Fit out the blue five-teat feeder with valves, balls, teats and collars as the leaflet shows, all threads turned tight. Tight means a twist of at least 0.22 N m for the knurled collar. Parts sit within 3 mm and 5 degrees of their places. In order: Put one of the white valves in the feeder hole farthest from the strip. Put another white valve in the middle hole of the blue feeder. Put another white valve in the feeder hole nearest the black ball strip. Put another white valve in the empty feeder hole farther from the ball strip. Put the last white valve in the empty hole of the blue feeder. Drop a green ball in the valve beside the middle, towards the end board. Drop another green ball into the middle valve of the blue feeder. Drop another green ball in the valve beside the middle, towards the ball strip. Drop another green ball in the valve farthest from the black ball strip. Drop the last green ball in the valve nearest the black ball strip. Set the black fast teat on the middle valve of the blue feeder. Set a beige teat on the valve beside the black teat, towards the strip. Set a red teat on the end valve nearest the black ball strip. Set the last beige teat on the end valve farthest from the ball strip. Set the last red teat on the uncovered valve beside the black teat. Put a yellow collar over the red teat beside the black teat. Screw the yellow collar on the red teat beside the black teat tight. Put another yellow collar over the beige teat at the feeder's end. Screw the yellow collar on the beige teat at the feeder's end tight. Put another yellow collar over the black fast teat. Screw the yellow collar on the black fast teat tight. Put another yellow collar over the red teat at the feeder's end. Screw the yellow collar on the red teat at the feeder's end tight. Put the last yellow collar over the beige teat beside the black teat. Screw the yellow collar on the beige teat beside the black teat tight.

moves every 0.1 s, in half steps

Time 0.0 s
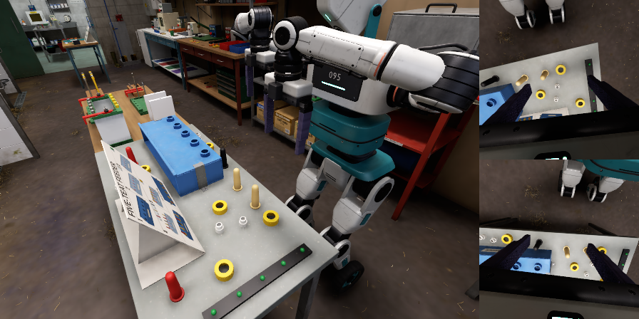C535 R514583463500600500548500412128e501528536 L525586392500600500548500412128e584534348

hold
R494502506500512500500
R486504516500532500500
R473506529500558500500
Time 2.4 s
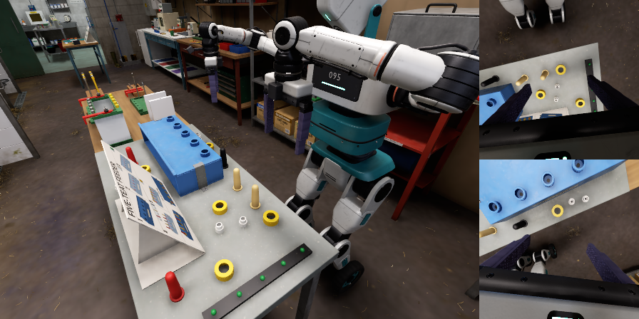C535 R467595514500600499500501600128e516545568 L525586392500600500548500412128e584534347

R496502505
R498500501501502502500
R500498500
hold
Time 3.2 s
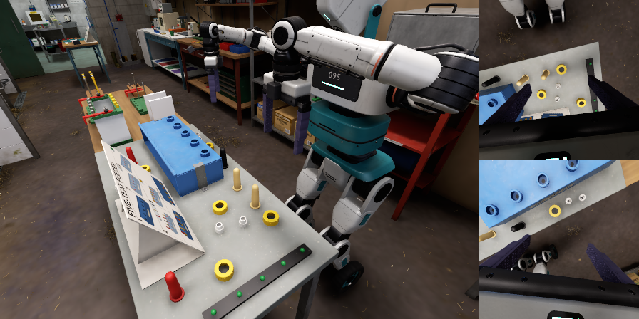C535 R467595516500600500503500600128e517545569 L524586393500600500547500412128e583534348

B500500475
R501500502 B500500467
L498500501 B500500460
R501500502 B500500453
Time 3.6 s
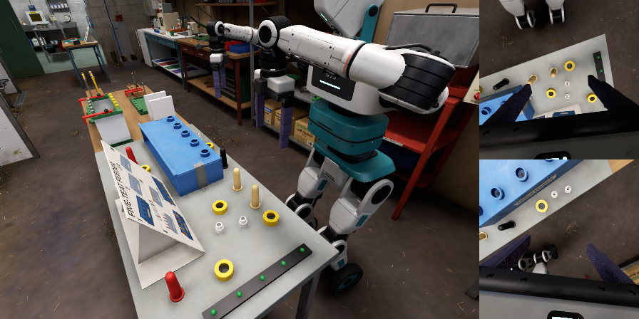C535 R474595531500600500514500599128e527545577 L517586403500600500537500407128e572534351

B500500447
L501500502 B500500441
B500500435
R501500502 B500500430
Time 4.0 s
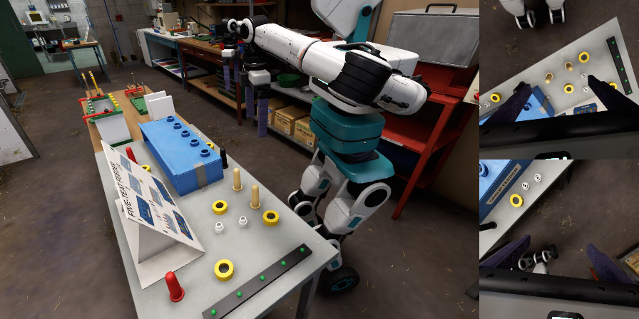C535 R488595555500600500532500595128e548546590 L507586421500600500519500402128e552534359

B500500427
B500500424
R500500500 L498500501 B500500421
B500500418
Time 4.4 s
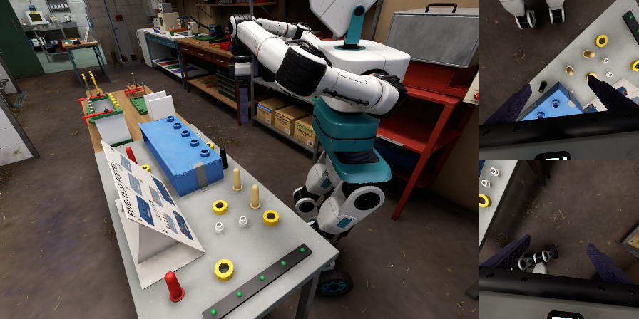C535 R513595580500600500554500584128e579546600 L499586446500600500495500400128e528534375

B500500418
B500500418
B500500419
B500500420
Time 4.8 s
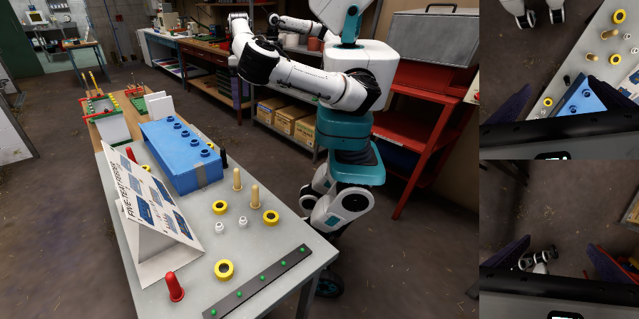C535 R544595600500600500573500568128e613546603 L497586474500600500471500404128e508534398

B500500423
B500500426
B500500430
B500500434
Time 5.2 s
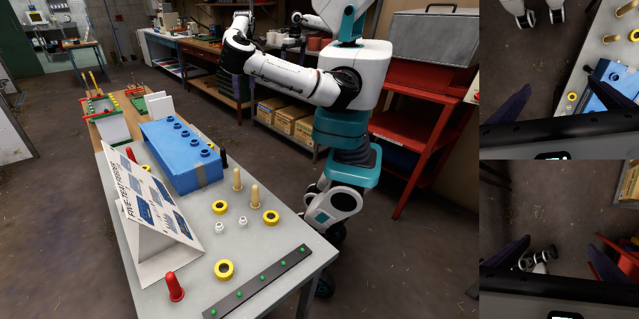C535 R576595611499600500586500550128e644546598 L502586498500600500450500413128e495534422

B500500439
B500500445
L501500497 B500500452
R497500499 B500500460
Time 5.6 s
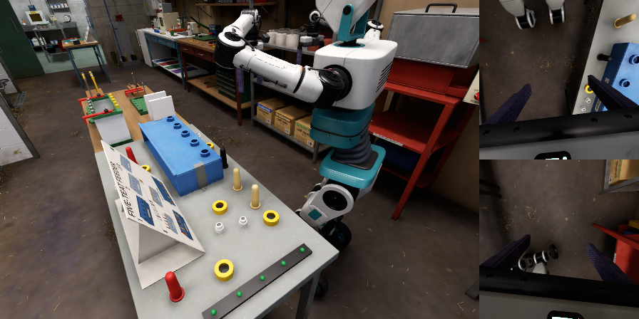C535 R600595614500600500593500536128e666546590 L508586514500600500437500422128e489534442

B500500467
B500500474
B500500482
R497500499 L499500498 B500500490
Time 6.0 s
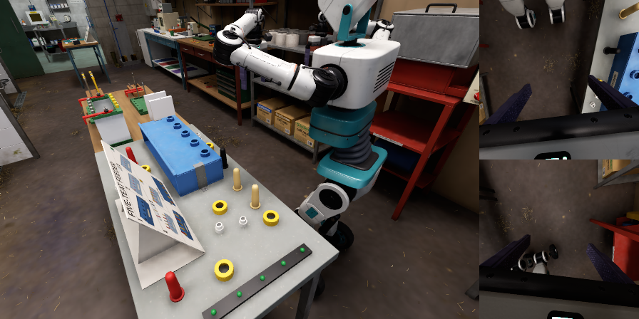C535 R610595614500600500596500529128e676546585 L512586521500600500432500427128e488534451

R497500499 B502500497
L497500499 B508500500
B518500500
B528500500
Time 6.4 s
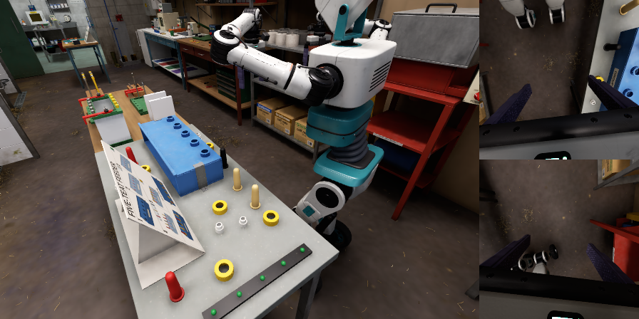C535 R606595618500600501596500529128e674545587 L508585524500600500431500427128e485534454

B538500500
B546500499
B553500499
B558500499
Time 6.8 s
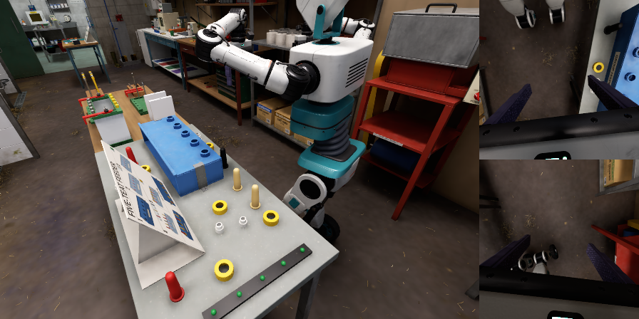C535 R591595632500600500596500529128e660545600 L493586539500600500431500427128e471534468

B563500500
B566500500
B568500499
B567500499
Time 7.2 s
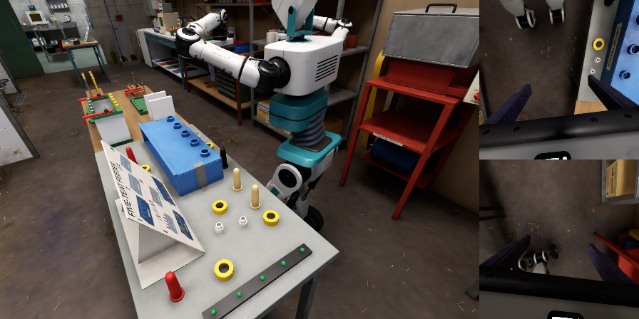C535 R570595652500600500596500529128e639545620 L472586560500600500431500427128e450534488

B566500499
B563500499
B558500499
B552500500
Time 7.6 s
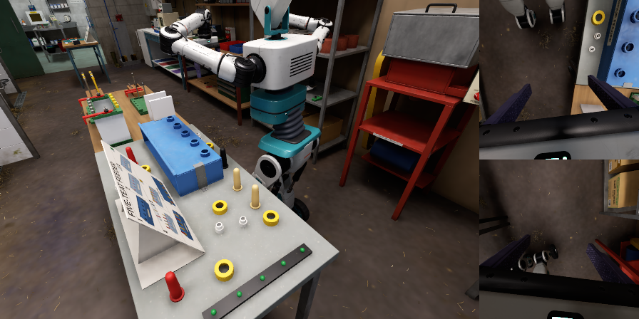C535 R551595671500600500596500528128e620545639 L452586579500600500431500428128e430534507

B546500500
B538500500
B528500499
B519500500
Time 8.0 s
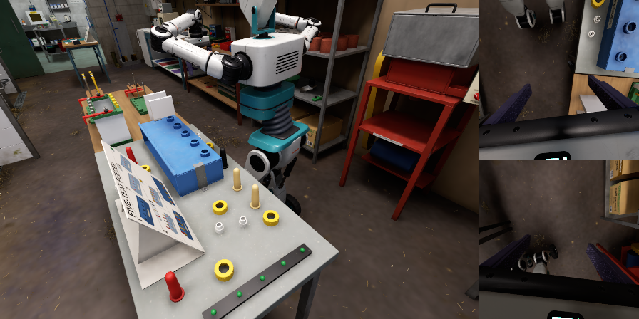C535 R540595682500600500596500528128e607545650 L441586589500600500431500428128e417534519

B509500500
hold
hold
hold
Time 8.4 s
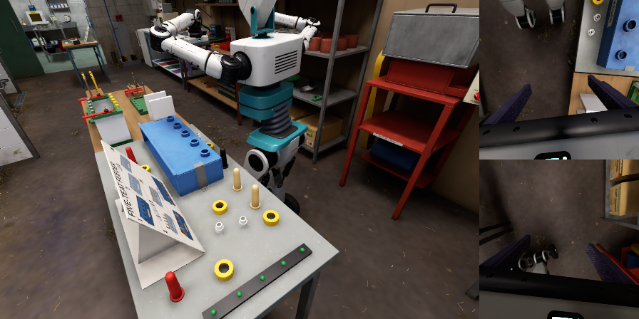C535 R539595682500600500596500528128e606545652 L441586590500600500431500428128e416534521

hold
L496518486500482500460
L496540467500462500460
L494562449500440500460
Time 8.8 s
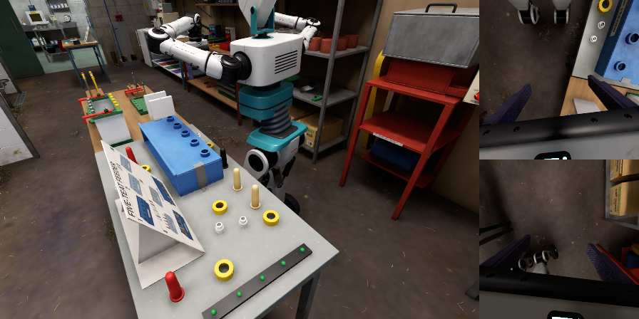C535 R539595682500600500596500528128e606545652 L440592585500600500446500416125e414535517

L491580437500422500500
L490590428499412498460e479532426
L489592424499408498460e484530423
L491592423500408500460e488534422
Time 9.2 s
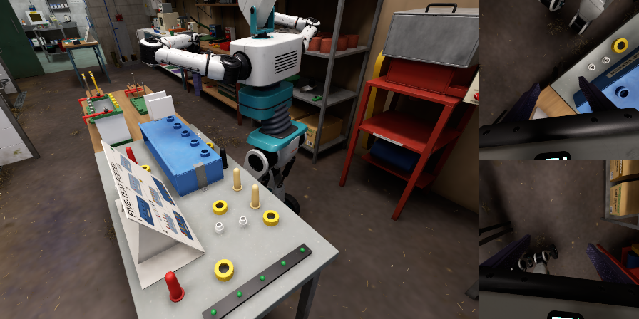C535 R539595682500600500596500528128e606545652 L438611569500600500510500401088e410542502

L491592423500408500460e494538428
L490592425500408500460e497542424
L489592427500408500500e501546428
L489592427500408500500e508542431
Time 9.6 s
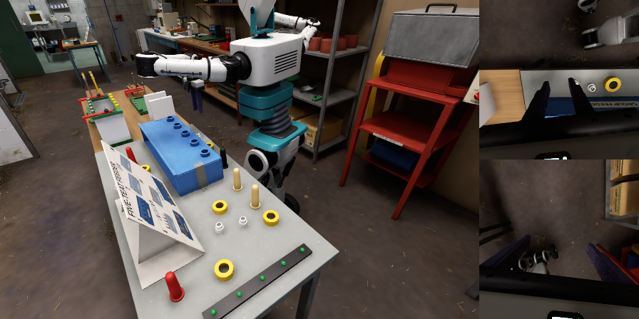C535 R539595682500600500596500528128e606545652 L435632553500600500572501430042e409551485

L490588428499410498500
L492578436500420500500
L493566445500432500500
L494548461500452500500
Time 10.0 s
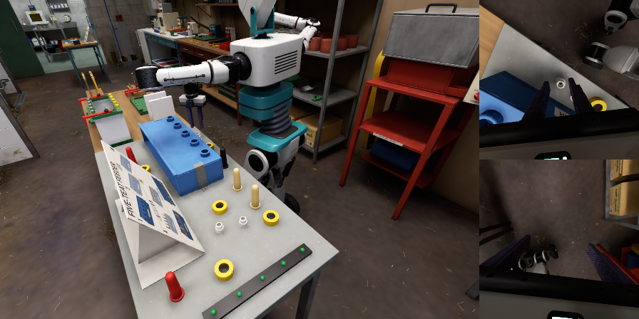C535 R539595682500600500596500528128e606546652 L434648540500600500598500480042e412560471

L496530474500468500500
L497516488500484500500
hold
hold
L500498500
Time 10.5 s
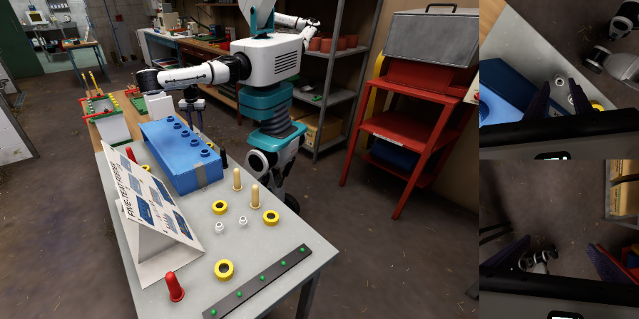C535 R539595682500600500596500528128e606546652 L433651537500600500599500490042e414562468

L500500500
L502514499
L502528499
L501530502
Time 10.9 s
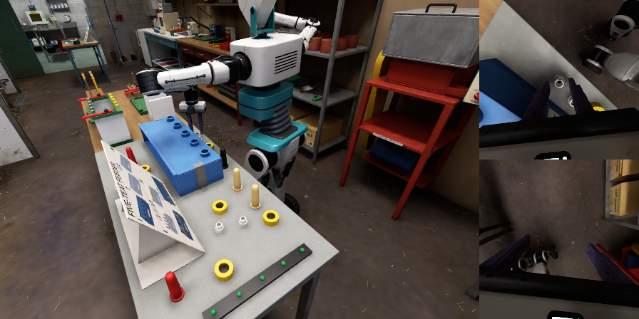C535 R539595682500600500596500528128e606546652 L434655537500600500599500490042e413563468

L503524501
L502512499
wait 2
L500500500500500500473
hold
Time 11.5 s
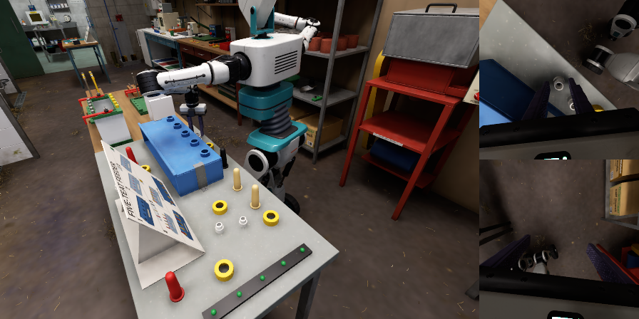C535 R539595682500600500596500528128e606545652 L434657537500600500599500490042e413564469

hold
hold
hold
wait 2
L498500501500500500494
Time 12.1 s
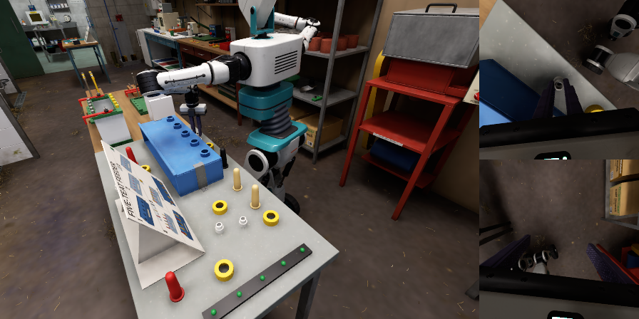C535 R539595682500600500596500528128e606545652 L434657537500600500599500490020e413564469

hold
hold
hold
L502478499
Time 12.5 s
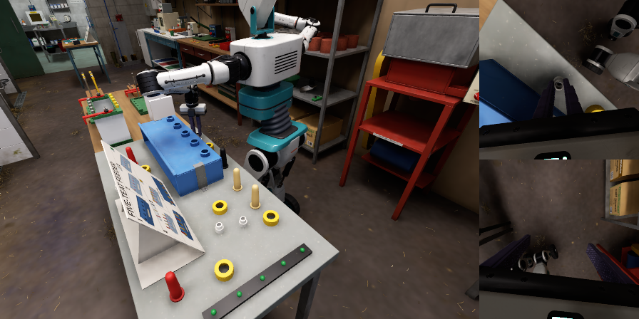C535 R539595682500600500596500528128e606546652 L434657537500600500599500490020e413564469

L500450500
Re498500501 L497422499e506472484
L493402500
L483392499
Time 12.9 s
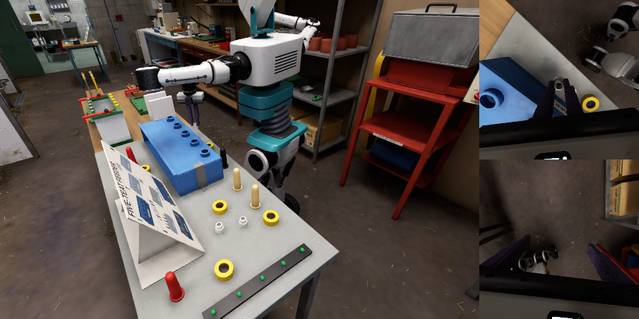C535 R539595682500600500596500528128e606546652 L432638537500600501599500490020e415559465

L470392498
L446404497
L421422496
L401448494
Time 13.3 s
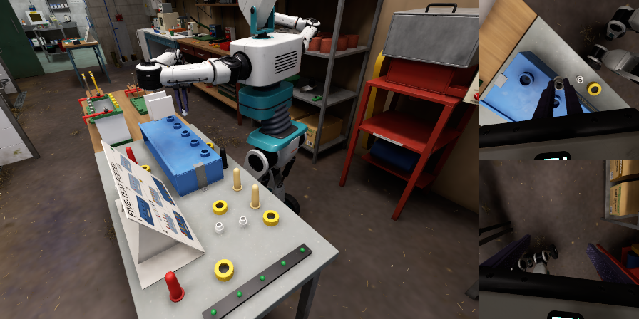C535 R539595682500600500596500528128e606546652 L419619536501600501599499489020e417555461

L393474492
L401494494
L419504495e495496510
L450518496e496494509
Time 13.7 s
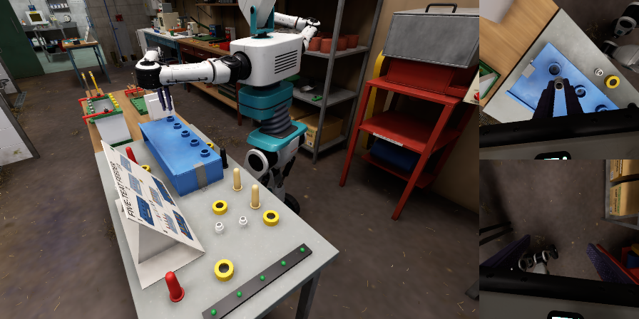C535 R539595682500600500596500528128e606545652 L400618535501600500599499490020e417555462

L480526498
L493518500
hold
L500502500
hold
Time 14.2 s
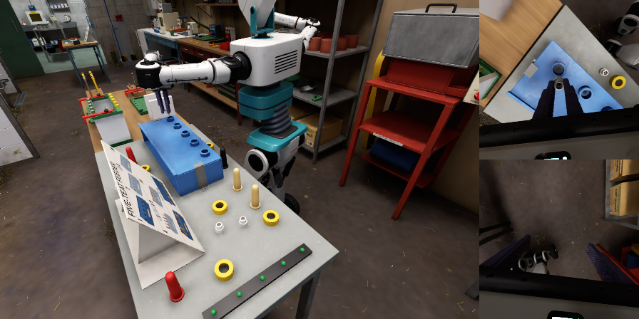C535 R539595682500600500596500528128e606546652 L398621535500600500599500489020e417555462

hold
hold
L504502517
L507504533
L506510532
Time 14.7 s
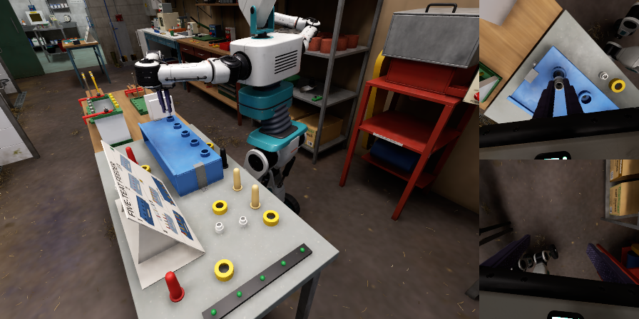C535 R539595682500600500596500528128e606545652 L399622539500600500599500490020e415554465

L505514518
L503518508
L502520503
L501522502
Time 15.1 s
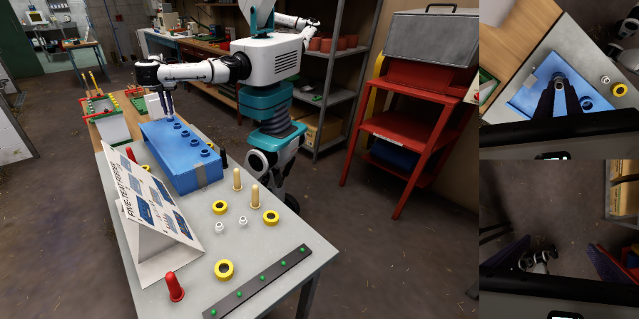C535 R539595682500600500596500528128e606545652 L400626541500600500599500490020e414554467

L500522500
L500522500
L500516500
L500510500
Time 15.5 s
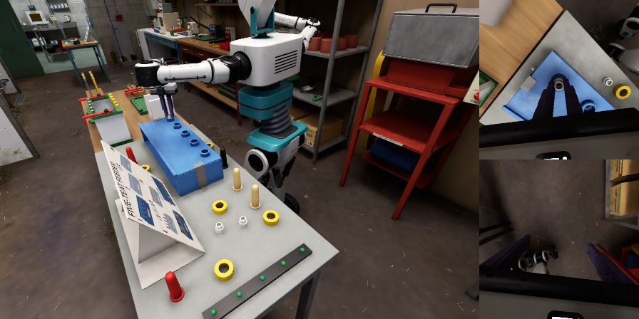C535 R539595682500600500596500528128e606546652 L400630541500600500599500490020e414555468

hold
hold
L500502500500500500511
hold
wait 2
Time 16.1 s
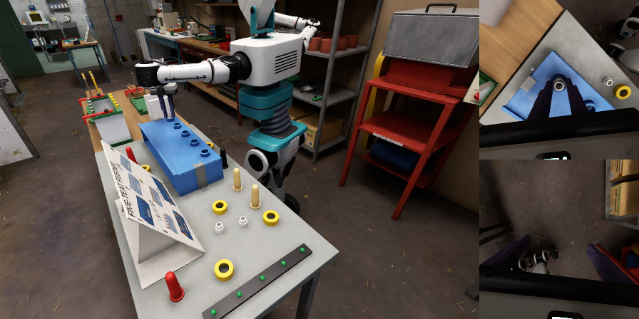C535 R539595682500600500596500528128e606546652 L400630541500600500599500490031e414556468

hold
hold
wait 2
L499474498
L497450492500494500511
